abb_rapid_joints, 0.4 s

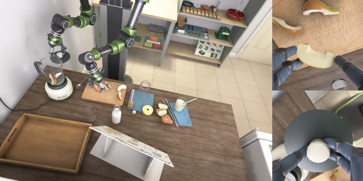R joints 10 -20 138 -13 -80 -162, 365 -295 183, 0 0 -100, -86 50 0, 23, tips 0 -21 144, 12 18 146, -12 20 145. L joints -33 16 83 -40 -100 -91, 521 18 90, 1 -1 -100, 45 89 0, 60, tips 0 39 145, 12 -43 147, -12 -33 146. Torso joints 666. Base. Camera 1220 289 1010, -63 0 -78, -15 98 12
T_ROB_R: MoveAbsJ [9.8,-20.3,137.7,-13.2,-79.6,-161.7], vmax, fine, tool0;
T_ROB_R: g_MoveTo 23.0;
T_ROB_R: Set_thumb [0.0,-21.2,144.5];
T_ROB_R: Set_index [11.5,18.2,145.6];
T_ROB_R: Set_middle [-11.5,19.6,145.0];
T_ROB_L: MoveAbsJ [-33.0,15.8,83.3,-40.4,-100.3,-90.6], vmax, fine, tool0;
T_ROB_L: g_MoveTo 60.2;
T_ROB_L: Set_thumb [0.0,39.4,144.9];
T_ROB_L: Set_index [11.5,-42.9,146.7];
T_ROB_L: Set_middle [-11.5,-32.8,146.3];
Set_torso [665.9];
Set_base [0.0,0.0,0.0];

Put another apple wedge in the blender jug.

T_ROB_R: g_MoveTo 8.0;
T_ROB_R: Set_thumb [0.0,8.8,130.8];
T_ROB_R: Set_index [11.5,-6.9,134.0];
T_ROB_R: Set_middle [-11.5,-9.9,129.5];
T_ROB_L: MoveAbsJ [-38.3,23.8,90.9,-41.8,-107.7,-100.1], vmax, fine, tool0;
T_ROB_L: g_MoveTo 45.4;
T_ROB_L: Set_thumb [0.0,26.0,143.1];
T_ROB_L: Set_index [11.5,-29.3,145.6];
T_ROB_L: Set_middle [-11.5,-24.3,145.3];
